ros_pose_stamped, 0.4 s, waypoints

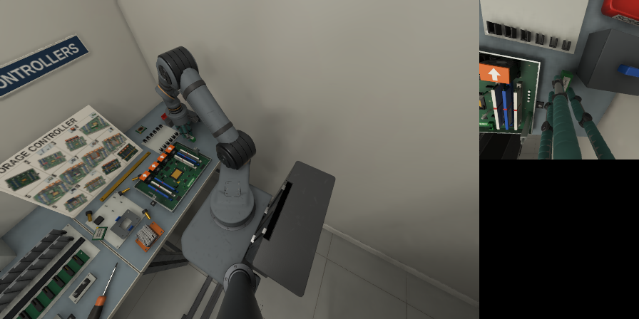R 514 -251 34, 0 0 -100, 82 -58 0, 33. Base. Camera -27 110 752, 25 -44 -86, -87 -49 0
pose: {position: {x: 0.5142, y: -0.2507, z: 0.0337}, orientation: {x: 0.888, y: 0.461, z: 0.000, w: 0.001}}
gripper: {position: 0.0329}
base: {forward: 0.0000, left: 0.0000, turn_left: 0.000}

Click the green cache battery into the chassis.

pose: {position: {x: 0.4969, y: -0.2306, z: 0.0944}, orientation: {x: 0.918, y: 0.396, z: 0.001, w: -0.001}}
gripper: {position: 0.0248}
base: {forward: 0.0000, left: -0.0001, turn_left: 0.000}
